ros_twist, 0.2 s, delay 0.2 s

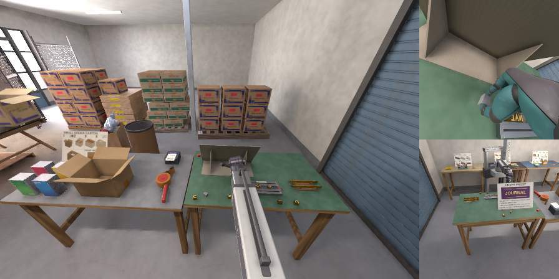R 660 -207 78, -5 5 -100, 76 -65 -7, 4, tips 15 29 122, 16 64 122, 7 33 70, -8 29 65, -17 31 56. Base. Camera 41 146 786, 83 -23 -51, -27 -96 0

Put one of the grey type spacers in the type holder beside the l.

twist: {linear: {x: -0.090, y: -0.154, z: -0.044}, angular: {x: -0.02, y: 0.02, z: 0.57}}
gripper: {position: 0.000}
thumb: {thumb_x: 0.006, thumb_y: 0.003, thumb_z: -0.002}
index: {index_x: 0.000, index_y: 0.000, index_z: 0.000}
middle: {middle_x: 0.000, middle_y: 0.000, middle_z: 0.000}
ring: {ring_x: 0.000, ring_y: 0.000, ring_z: 0.000}
little: {little_x: 0.000, little_y: 0.000, little_z: 0.000}
cmd_vel: {linear: {x: 0.000, y: 0.000}, angular: {z: 0.00}}
